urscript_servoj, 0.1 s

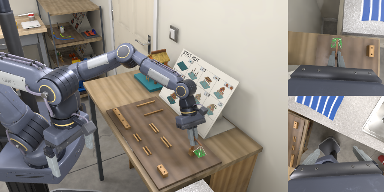R joints 23 -12 2 96 -18 89 9, 290 -404 303, 0 0 -100, -50 -87 0, 110. L joints -12 70 27 46 -33 58 -27, 664 -86 86, 20 -36 -91, -87 -50 0, 6. Torso joints 573. Base. Camera 511 -907 827, -5 84 -54, 100 6 0
servoj([0.3986, -0.2070, 0.0419, 1.6741, -0.3191, 1.5447, 0.1547]) # right
rq_move(0) # right
servoj([-0.2044, 1.2264, 0.4769, 0.7964, -0.5835, 1.0161, -0.4782]) # left
rq_move(240) # left
set_torso([0.573])
set_base([0.000, 0.000, 0.0000])

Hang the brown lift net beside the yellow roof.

servoj([-0.2106, 1.2173, 0.4794, 0.7847, -0.5782, 1.0368, -0.4798]) # left
rq_move(255) # left
set_base([0.000, 0.000, -0.0005])
